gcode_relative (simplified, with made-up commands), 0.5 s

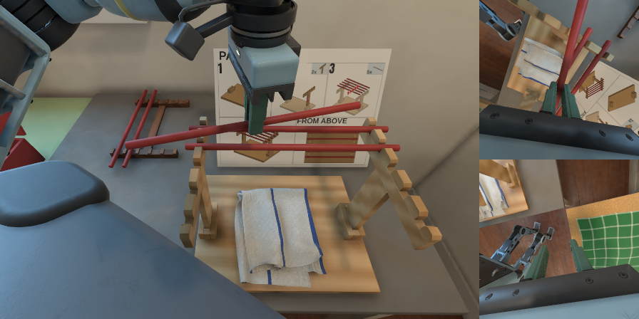R 402 -353 283, -1 21 -98, 51 -84 -18, 40. L 420 156 286, -1 0 -100, 70 72 0, 11. Base. Head 31 50. Camera 185 40 512, 55 33 -77, 52 -86 0

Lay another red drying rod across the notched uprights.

T2 G91 G1 X0.6 Y-69.6 Z-21.1 A0.1 B-0.1 C-13.5 S0.0
